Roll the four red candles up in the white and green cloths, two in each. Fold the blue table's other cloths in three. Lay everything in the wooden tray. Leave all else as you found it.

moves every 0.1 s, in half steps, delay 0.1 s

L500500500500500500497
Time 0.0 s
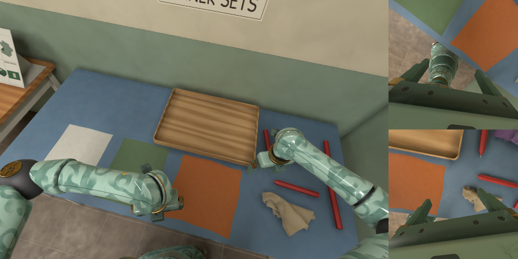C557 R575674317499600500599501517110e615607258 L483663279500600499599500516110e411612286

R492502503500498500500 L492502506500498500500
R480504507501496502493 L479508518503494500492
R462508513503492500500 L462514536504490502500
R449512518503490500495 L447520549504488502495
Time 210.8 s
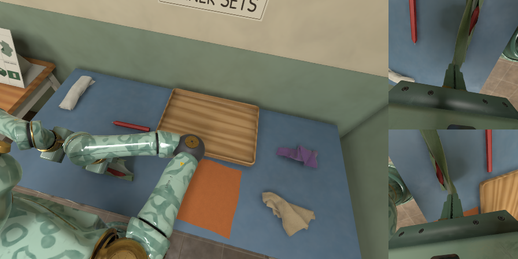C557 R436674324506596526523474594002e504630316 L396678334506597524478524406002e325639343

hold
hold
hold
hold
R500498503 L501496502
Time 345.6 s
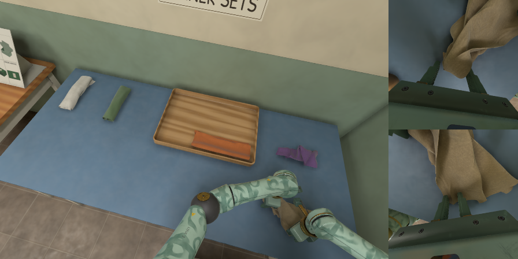C557 R611717270500600499587501549019e664658222 L587718301500600500478500402061e517660281

R502504499500500500496
hold
R502504499500500500496
hold
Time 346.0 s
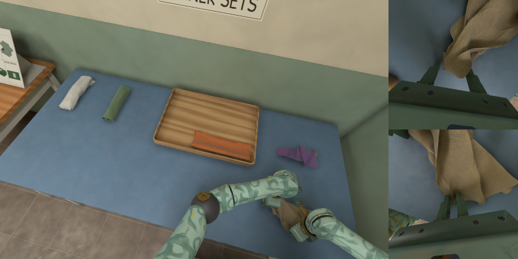C557 R611717270499600500587501549011e664658222 L587718301500600500478500402061e517660281

R502506499499502498497
hold
R502504499500500500497
hold
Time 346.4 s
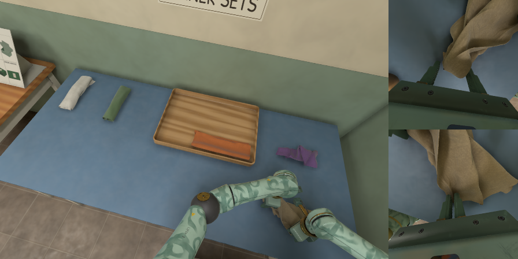C557 R611717270500600499588500548007e664658222 L587718301500600500478500402061e517660281

hold
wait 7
L502500499500500500490
L502500499500500500480
hold
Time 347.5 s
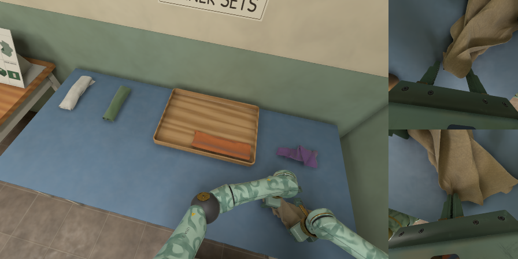C557 R611717270499600500587501548002e664658222 L587718301500600500478500402042e518660281

L499500498500500500490
hold
L498500501500502500490
hold
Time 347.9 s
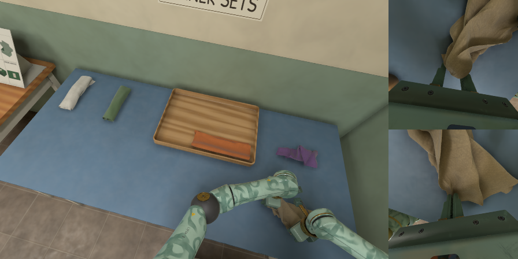C557 R611717270499600500587501548002e664658222 L587718301500600500478500403021e517660281

L500500500500500500490
hold
L500500500498500501494
L500500500498500501494
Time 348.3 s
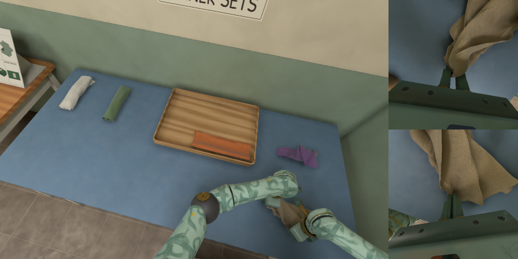C557 R611717270499600500587501548002e664658222 L587718301500600500477500403009e518660281

hold
hold
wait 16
R500490500500498497500 L497488500
R500474503500494497500 L496474501502500499500
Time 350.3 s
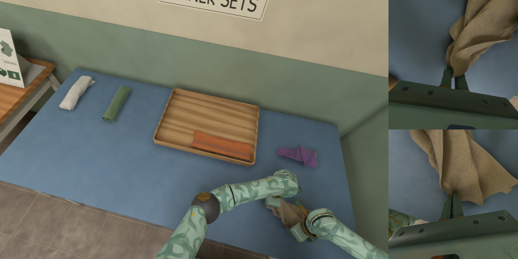C557 R611717270500600500587501549002e664658222 L587718301500600499477499403009e517660281

R498454507502488499500 L491456502
R497440512502484499500 L486444501
R496436518502480499500 L480440503502500499500
R494436522502476496500 L475440506504500499500
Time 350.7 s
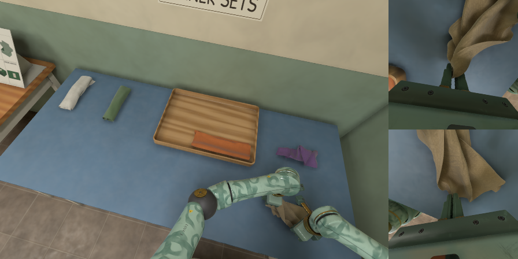C557 R611707272501600501582499557002e665652226 L584708302501600501477501403009e513657285

R492438526502474496500 L469440508504500499500
R491438529502474496500 L466440508504500499500
R491440532503474498500 L464442509504500499500
R489442533505474496500 L465444510504500499500
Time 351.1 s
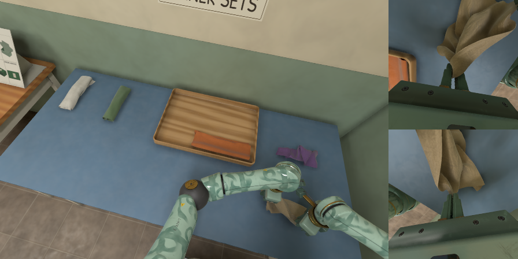C557 R610694278503600503570495571002e664645234 L578695304502600505477505403008e505651291

R488444534506476495500 L464444512506500501500
R486444532508476494500e485478533 L464444512507500500500
R485446531511478495500 L462446516510500497500
R482448530511478495500 L461448518513500498500e461476514
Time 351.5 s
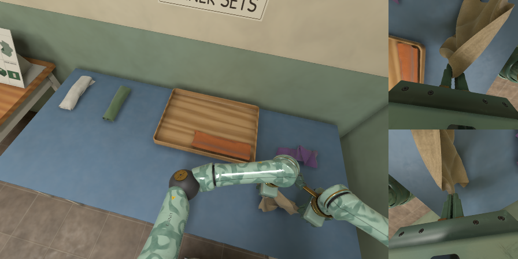C557 R607682285506599509555489583002e661640240 L570684307503599510478511403008e497644296

R479448533511478495500 L460448520512500499500
R479448533511478495500 L460450520512500499500
R478448534512478493500 L459450522513500498500
R478448534514478495500 L461450524513500498500
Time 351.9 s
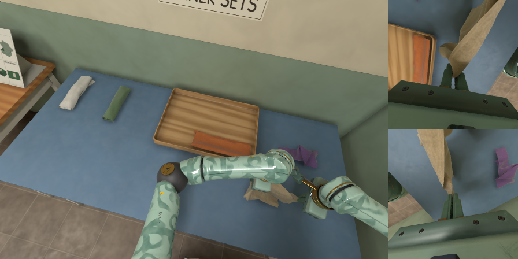C557 R603671292508598518540480589002e657634247 L562673311505598520478521405008e489637299

R478450534514478495500 L461450524510500497500
R479450535512478493500e476488525 L463448524513500498500
R480448537515484494500 L465448526518500497500
R483446537519490496500 L465448526519500496500e466484500
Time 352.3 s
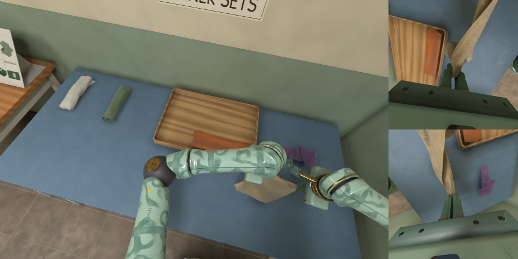C557 R598660300508595529524470592002e653631252 L554662317508595530478531407008e480631300

R484444539524496495500 L466446528522500496500e467488499
R484444542525498494500 L468444531524500495500
R485446543527500493500 L469444532525500494500
R486446542525500494500 L472448530525500494500
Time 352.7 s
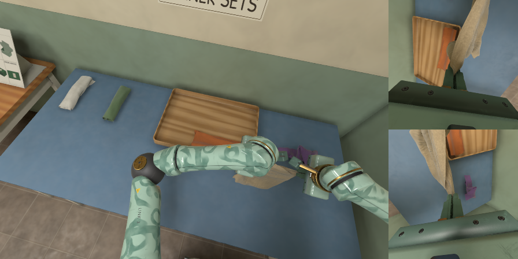C557 R595648309511589545520454586002e648627257 L547650324511589545480546414003e473629299

R489454533522500496500 L476456525522500496500
R493466525516500498500 L484466519516498498500
R497484512509500498500e490506507 L493482510509498498500
hold
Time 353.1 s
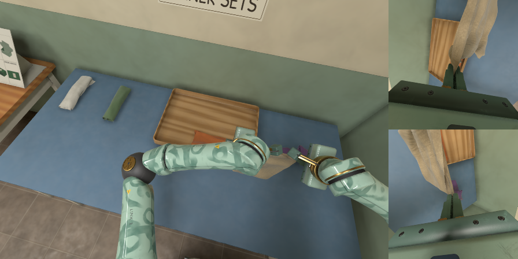C557 R593640316513582556518442580002e645625258 L543642329513582556482558421003e470628299

R500500500
hold
hold
L499498498
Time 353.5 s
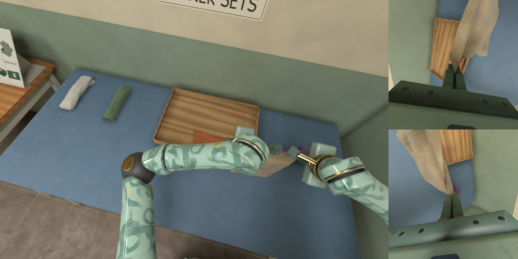C557 R593639316514581557518441579002e645626259 L542641329514581557482559421003e470628299

hold
hold
hold
hold
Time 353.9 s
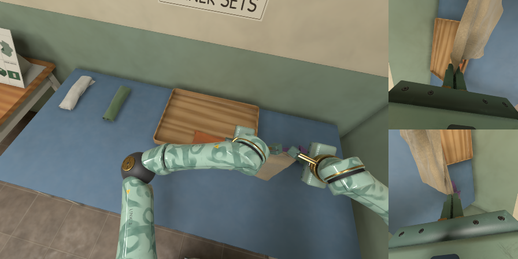C557 R593640316514581557518441579002e645626259 L542641329514581557482559421003e470627299

hold
hold
hold
hold
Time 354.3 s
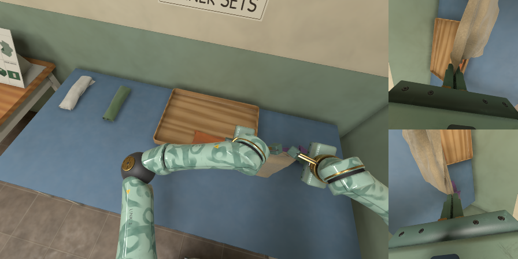C557 R593640316514581557518441579002e645626259 L542641329514581557482559421003e470627299

hold
hold
hold
hold
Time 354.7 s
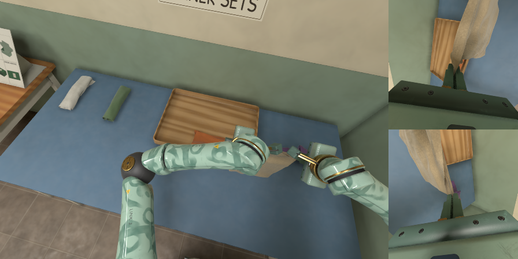C557 R593640316514581557518441579002e645626259 L542641329514581557482559421003e470627299

hold
hold
hold
hold
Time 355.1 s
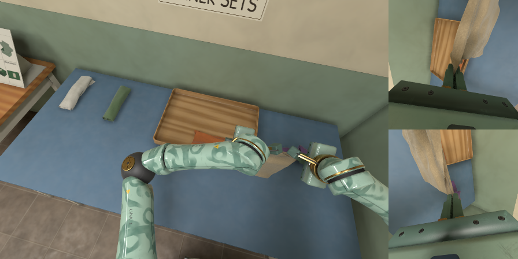C557 R593640316514581557518441579002e645626259 L542641329514581557482559421003e470627299

hold
hold
hold
hold
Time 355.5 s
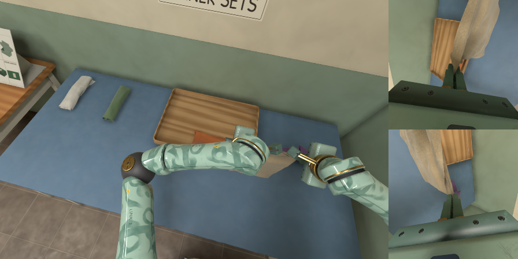C557 R593640316514581557518441579002e645626259 L542641329514581557482559421003e470627299

hold
hold
hold
hold
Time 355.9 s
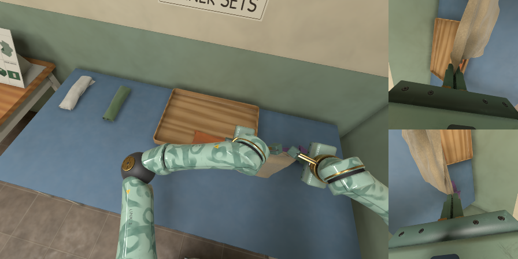C557 R593640316514581557518441579002e645626259 L542641329514581557482559421003e470627299

hold
hold
R500502497497500500500 L502502499497494500500
R500506497494500499500 L502506499492488499500
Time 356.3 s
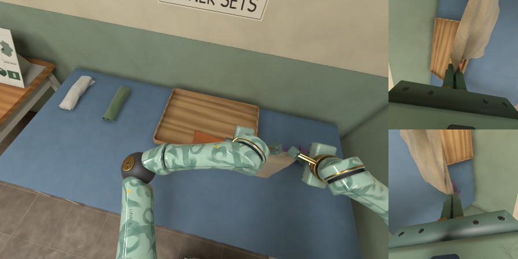C557 R593640316514581557518441579002e645626259 L542641329514581557482559421003e470627299

R502508499491500502500 L503510498487480499500
R499512498488500504500 L505512496484474499500
R499514498488500504500 L505514496483470497500e520474503
R500514497487500502500 L504514495482470496500e521478502
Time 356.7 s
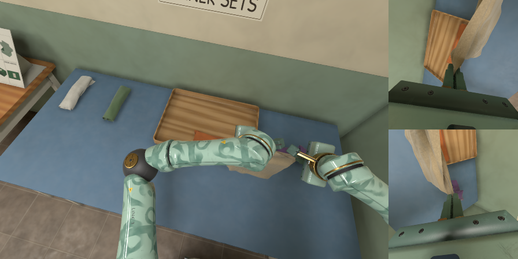C557 R593642316512585551519448583002e644626259 L543644329505586551496551414003e473621300

R499514496485500503500 L504512495483470497500e521476502
R499512496485500503500 L504512495483470497500
R499512498487500502500 L505512496483470497500
R499512498488500504500 L502512496482470499500
